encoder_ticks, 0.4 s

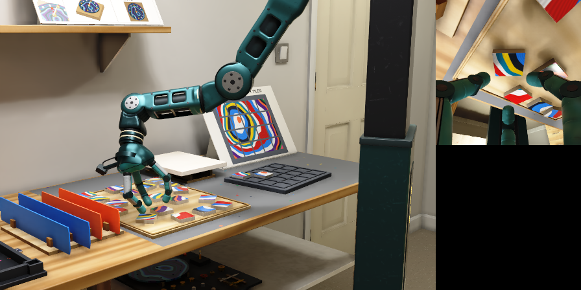R joints -13 25 56 34 -82 119, 439 141 60, -33 -10 -94, -23 -96 18, 56, tips 0 -36 153, 32 18 153, -32 18 152. Torso joints 823. Base. Camera -217 1375 479, 35 -92 -19, -93 -36 0
1902,2334,2686,2433,1116,3400,56,0,-36,153,32,18,153,-32,18,152,823,0,0,2048

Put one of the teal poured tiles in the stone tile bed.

1908,2340,2658,2444,1133,3373,56,0,-37,153,32,18,153,-32,19,152,823,0,0,2048
